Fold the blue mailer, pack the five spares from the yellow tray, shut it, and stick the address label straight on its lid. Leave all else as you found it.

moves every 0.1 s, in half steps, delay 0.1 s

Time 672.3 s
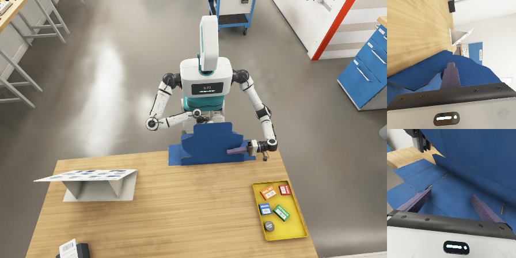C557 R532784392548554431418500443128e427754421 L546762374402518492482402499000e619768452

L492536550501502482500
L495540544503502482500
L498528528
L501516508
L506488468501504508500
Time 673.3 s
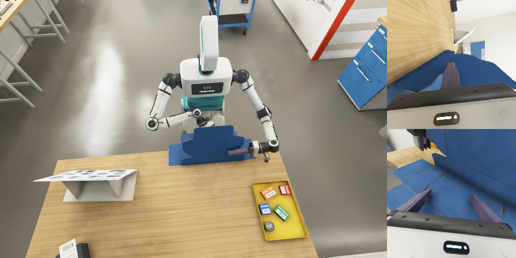C557 R532784392548554431418500443128e427754421 L548762368402520493480402499000e617765446

L558544422502498472500
L570558449503498464500
L577576486503498456500
L575582512503498454500
L549556514502498470500
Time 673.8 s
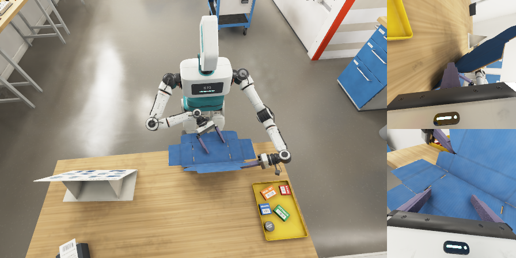C557 R532784392548554431418500443128e427754421 L564774353411544494456410497000e612747431

L518520503501500488500
hold
hold
hold
hold
L498502498
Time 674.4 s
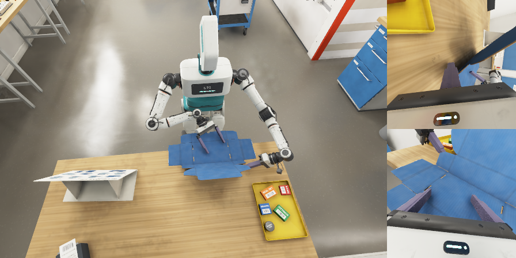C557 R532784392548554431418500443128e427754421 L571781354417556494444417496000e615747433

L498504496
hold
hold
hold
L504490526501498492500e538512533
L508480555501498484500e564518557
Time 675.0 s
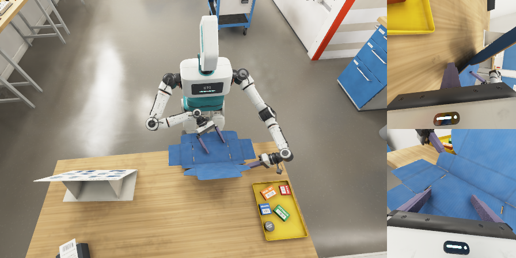C557 R532784392548554431418500443128e427754421 L570781354417556494444417496000e615747432

L499476572501500484500
L480474575
L459476567502500498500
L436482551
L420492528
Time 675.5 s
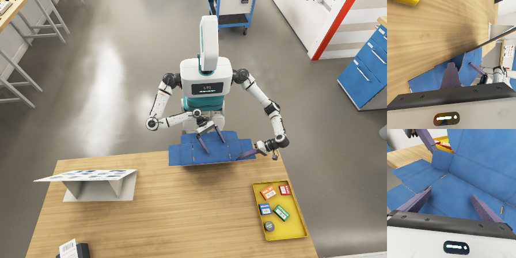C557 R532784392548554431418500443128e427754421 L567775371424565492436424495000e629752448

L411504503
L417518480
L429532461
L451532460
L478518478
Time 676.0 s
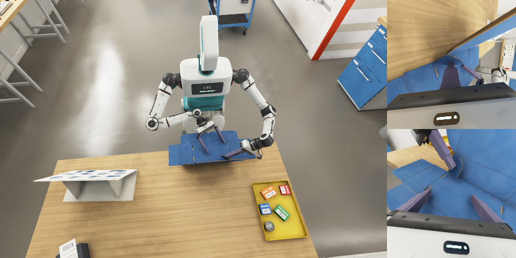C557 R532784392548554431418500443128e427754421 L546777371424564494436423494000e621756443

L518490503
L560460527
L595454523500500500500
L612472498
L592490483
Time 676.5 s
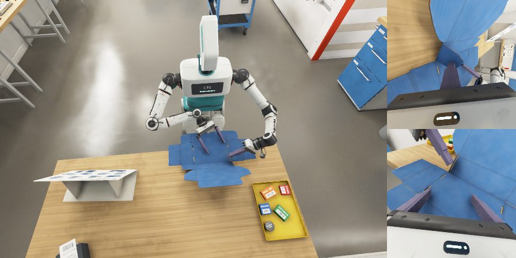C557 R532784392548554431418500443128e427754421 L554772373424564493436423495000e625754445

L545498487
hold
hold
hold
L500502498
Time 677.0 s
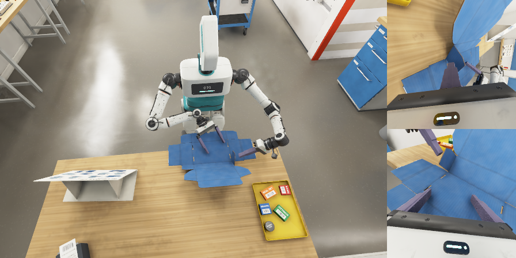C557 R532784392548554431418500443128e427754421 L566771371423564494436423495000e628751445

hold
R494514500516504501500 L506498525500500502500e522500524
R490484495522506504500 L515488569499500508500
R491468489530512506500 L520484604499500512500
R485470481533518509500e526454470 L518482614499500512500
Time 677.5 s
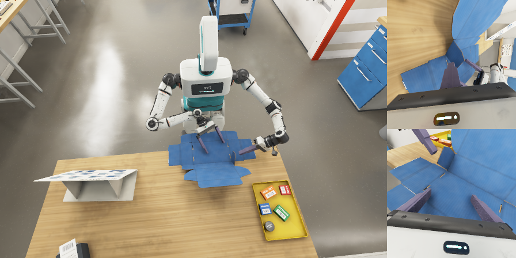C557 R531783392545560434416502445128e428752420 L567770377422562493438422495000e633752452

R478486474539522513500 L496492610501500512500
R474494470545526517500 L462510601501498514500
R474498472547528518500 L437526596499498514500
R476496474547528518500 L429530591499496514500
R478496478543524517500 L436530583499492514500e522472584
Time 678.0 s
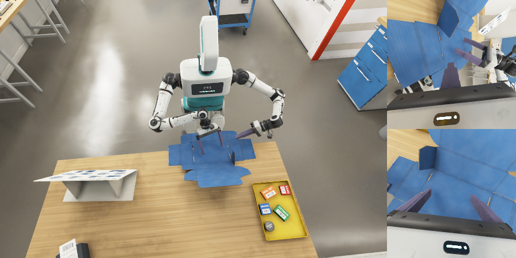C557 R525779385523585453406507466128e437741412 L562770405416554490447416495000e645752480

R481496483537520515500e537466485 L446528574499488514500e522458578
R483498485531518512500e527458486 L453528567499486514500
R485508487525516512500e525466490 L455528565497486516500
R489522489519512509500 L455528565497488518500
R493532491516510507500 L457532559499486516500
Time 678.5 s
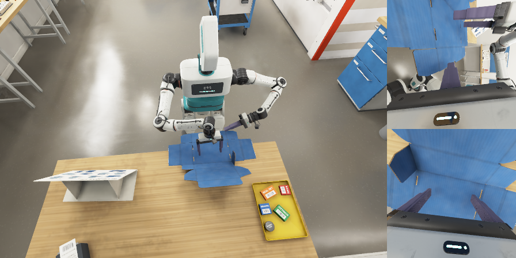C557 R520779380504598482401502487128e447732408 L547778425411542480459409491000e649743501

R494534494 L471550534499482510500
R498532498502502500500 L483570509498480506500
R498532500 L488578497498478506500
R500530500 L488574493498480506500
R500524500 L486546471500488502500
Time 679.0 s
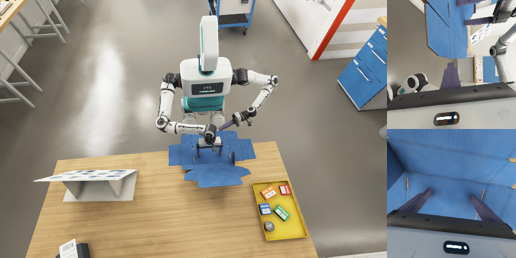C557 R519786379501599490400500492128e449735409 L540793433413532463471405488000e641754517

L482512449
L489466463502508498500
L499432492502516498500
L506418494500518498500
L511418481500518498500
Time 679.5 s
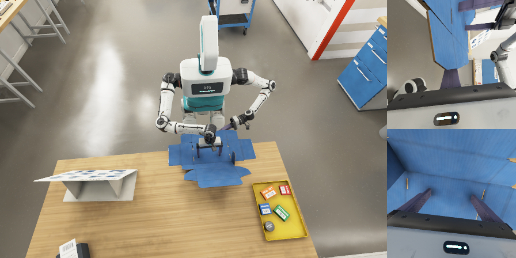C557 R519786379501599489400500492128e449735409 L537791426412531464471405488000e640759510

L515424463503516492500
L518436449505514486500
L517452437505514480500e495516407
L513466431504516478500e470544395
L511480429503518482500e462540391
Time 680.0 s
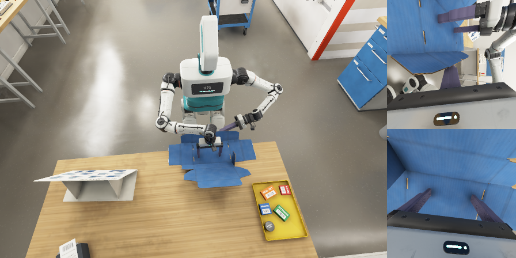C557 R519786378501599489400500493128e449735409 L540774417412542479460409490000e644755491

L509492430503518486500e462524397
L507506432501514490500e464514417
L505518436498510494500
L504528442
L504534450
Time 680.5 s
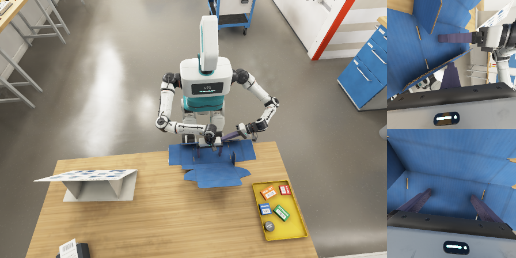C557 R519786378501599489400500493128e449735409 L542773401416553494447415495000e634762466

L503528464
L503518482
L509494515
L515474547
L527482574
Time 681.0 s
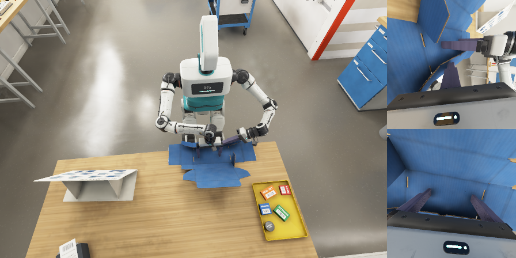C557 R519786378501599489400500493128e449735409 L542775397415552493448415496000e633763465

L536504581
L547528574
L558540560502502498500
L577538548503502490500
L588530537503502480500
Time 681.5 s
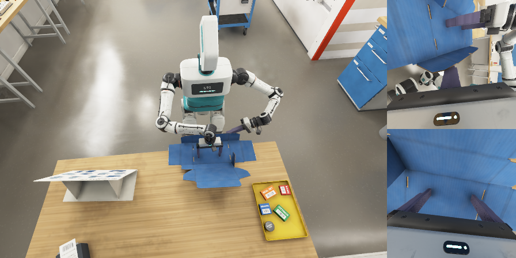C557 R519786378501599489400500493128e449735409 L553777416416554492446416496000e645753486

L559518520503502484500
hold
L502502500
hold
L502498494
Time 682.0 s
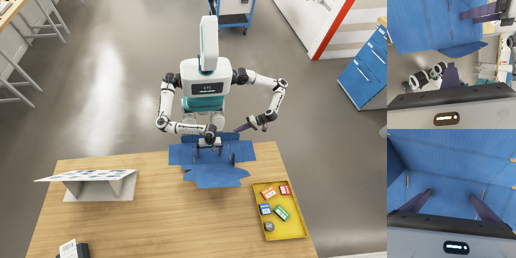C557 R519786378501599489400500493128e449735409 L565781421421561494439421495000e650743494

L511490465500502496500e486536467
L519480433500504494500e473558430
L512478415500506496500
L499484410500504496500
L470490418
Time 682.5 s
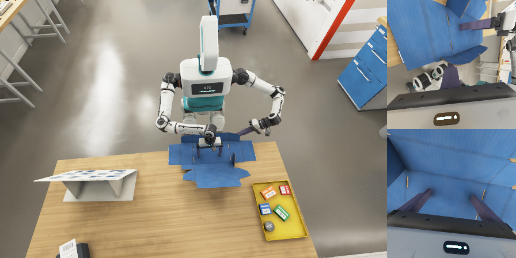C557 R519786378501599489400500493128e449735409 L568777410423563496437423497000e645752481

L441494433
L421502460
L411508485
L415516516
L425522539
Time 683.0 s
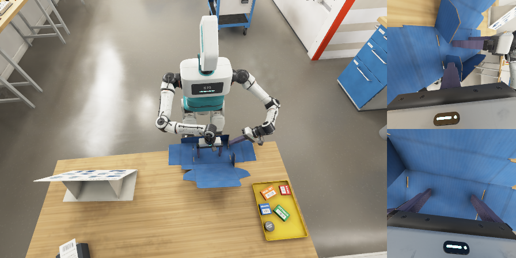C557 R519786378501599489400500493128e449735409 L552776396424565497435424497000e634759461

L453518535
hold
L531486482
L575464461
L604462480
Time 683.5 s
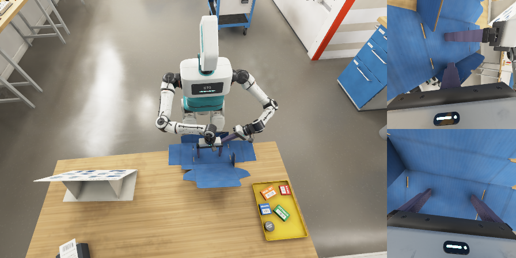C557 R519786378501599489400500493128e449735409 L543778400424564496436424497000e633762462

L609474514
L575488522
L529496510
hold
hold
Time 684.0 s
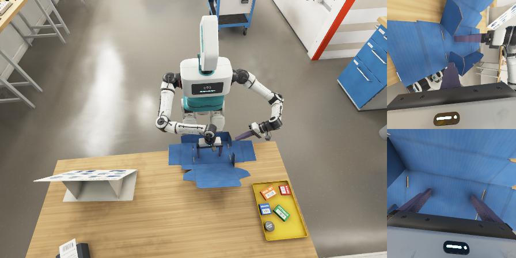C557 R519786378501599489400500493128e449735409 L564772401423564496436423497000e641754470

hold
hold
R498476500502500500460 L504456494496508494540
R494430498502502496460e491446491 L507416488489518487540
R474406498505502480460e444444498 L492420479476534474540
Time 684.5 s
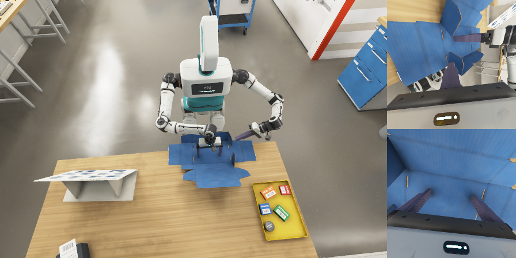C557 R519785378500599490400500493128e449735408 L565768400424565497435424499000e640753467

R447414506511500467500 L472448470465550461540
R429428507515498455460 L461462461459560455540e452424388
R421436506516498451460 L459468459457562455526e461398409
R410458501513498457460 L449478462459562463500e459408429
R402482493509498463460 L426494466460562473500e446436438
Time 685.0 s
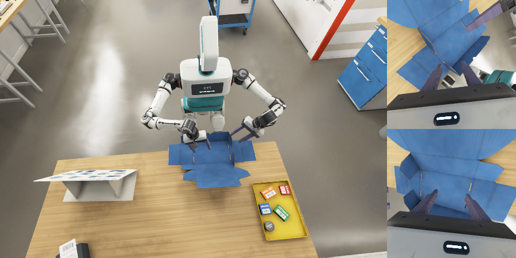C557 R505763379531595499405531495088e425730414 L558753392451587502426457552060e630735440

R399496486505500466460 L400516472465564487500e436474445
R395502484502500468460 L379530479470568496500e424502448
R397506478502500468460 L369538480472568500500e413512451
R406512471502500470473 L373542482472564502500
R432524447502504476500 L407568487480548502500
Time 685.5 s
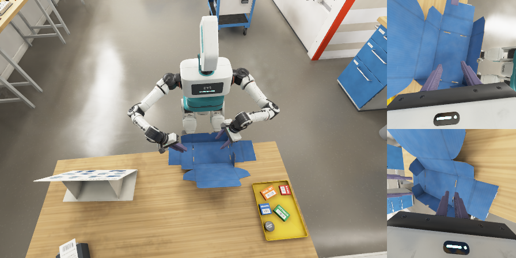C557 R478761375561579503421561496007e401737432 L530757385464593499470489595060e610728424

R460536421501508480500 L444594492488528501500
R477544404499514482500 L476608496494512502500
R483550400499520484500 L492604499
R503564406499520492500 L500582502
R530574418498516498500 L500558500
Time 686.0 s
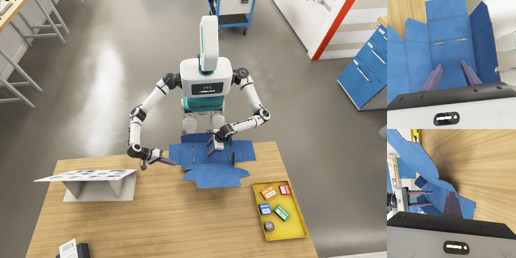C557 R465770355576565497435576503000e405742430 L516781383464593499496500600060e602739423

R567564467498502502500 L502530500
R585544516500488504500
R559508547500486502500 L502526500
R520472560500490500500
R507458569500490500500
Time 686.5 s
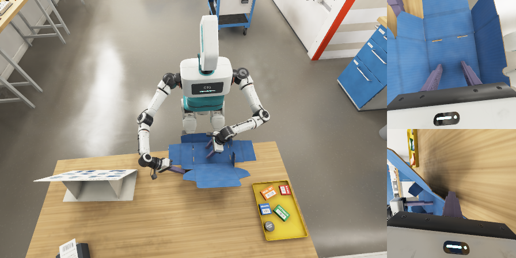C557 R479782350577564497436577502000e414747426 L516785383462592498496500600060e602742424

R519458570500488500500
R544466559502490500500
R567478545502492500500
R584496524
R588512505
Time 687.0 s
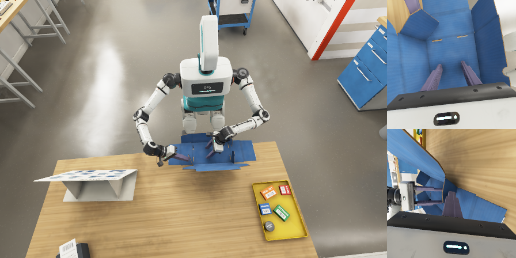C557 R488773367576565503435576497000e407748431 L516785383462593498496500600060e602742424

R580530482
R567538469
R540528477
R507506490
R458474505e467484512
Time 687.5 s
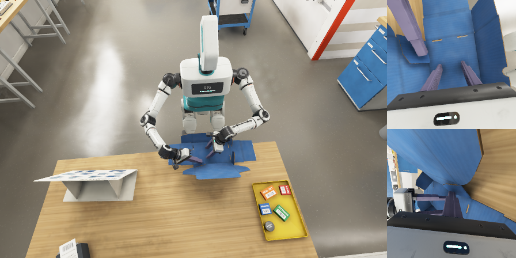C557 R507778364576565504436576496000e419752425 L516785383462593498496500600060e602742424

R417450512e442472524
R394460494500502500500e448472524
R389484478
R403498515
R419498568
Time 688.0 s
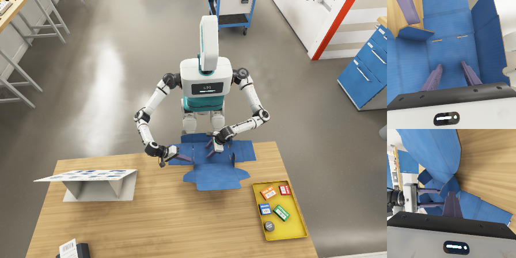C557 R486770364576565503435576497000e408746429 L516785383462593498496500600060e602742424

R427500595502498500500
R430500599
R444502602
R460506609e432438609
R476508612
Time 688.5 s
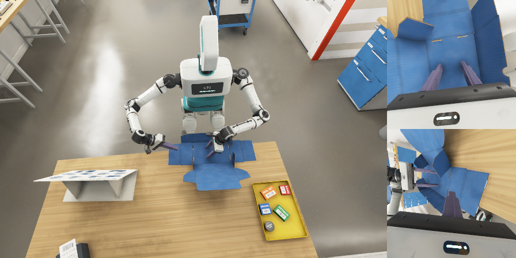C557 R465770390576565503435576497000e385738459 L516785383462593498496500600060e602742424

R488510611
R525516600
R562522583
R578538552
R575552516
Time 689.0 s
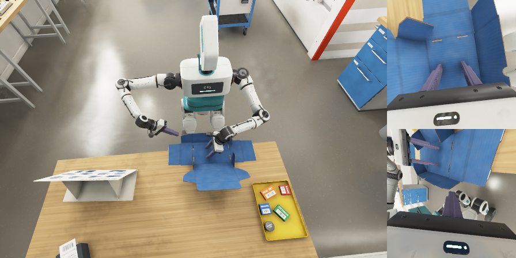C557 R471774416576565504435576497000e379719474 L516785383462592498496500600060e602742424

R538528469500500498500
R495488429
R491474409
R513480411e540570427
R546488425e548558419
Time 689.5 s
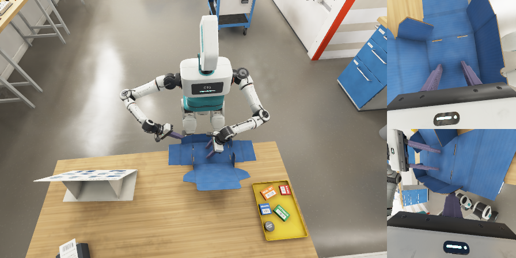C557 R477777405577564504436577497000e383738464 L516785383462593498496500600060e602742424

R570494445e550546425
R584504474
R588510501
R580520528
R565526543
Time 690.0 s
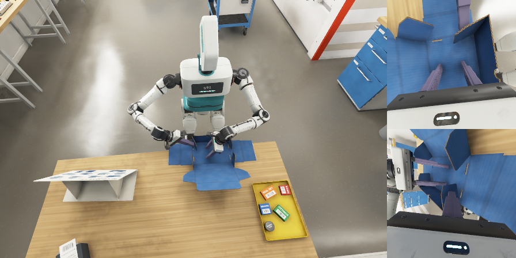C557 R498776395576565504436576497000e397751445 L516785383462593498496500600060e602742424

R538518535
R509506511
R466482477
R425462456
R398462474
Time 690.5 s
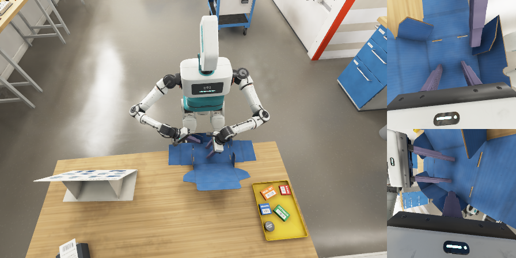C557 R502777399576564503436576497000e397752446 L516785383462592498496500600060e602742424

R391476508
R427490515
R473498506
hold
hold
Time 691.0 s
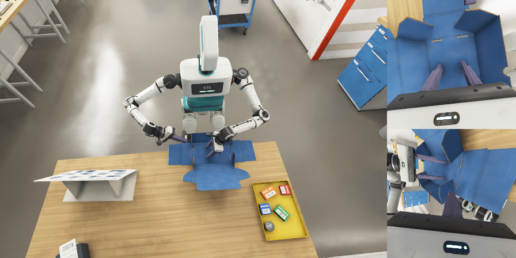C557 R481771398577564503436577497000e387743456 L516785383462593498496500600060e602742424

hold
hold
R500502496
R500504496
R502504496
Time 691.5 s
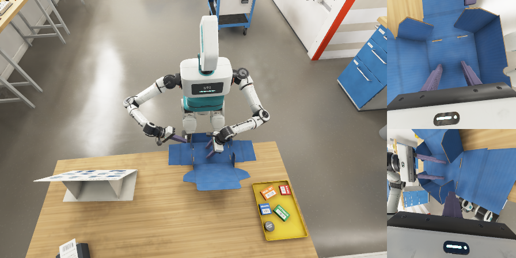C557 R482771398576564503436577497000e388743456 L516785383462593498496500600060e602742424

hold
hold
hold
R491468485477476518540
R484436471455450537540
R493434457453434541540
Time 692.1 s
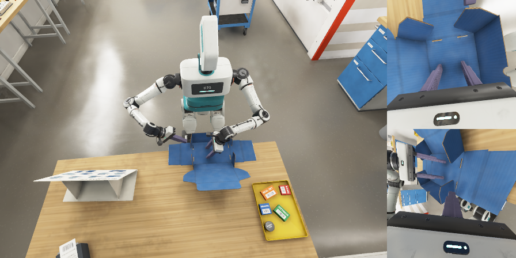C557 R481769397573568504433573487000e389743452 L516785383462593498496500600060e602742424

R506452452461428539540
R518470445469422536540e595442381
R526482442477416534540e596408395
R529486438481416535540e599390413
R527486436479416535540e605386434 Le500512504
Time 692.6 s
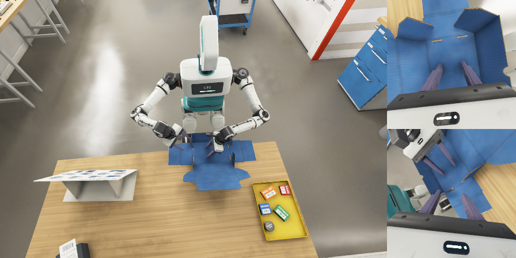C557 R483757384539591516448536423078e411730421 L516785383462593498496500600060e602742424

R527486432479416535531e612388452
R525490434482422533500e611398470
R520518451490450521500e575440488
R514546473501482508500e538488495
R509562485506498500500e523516492
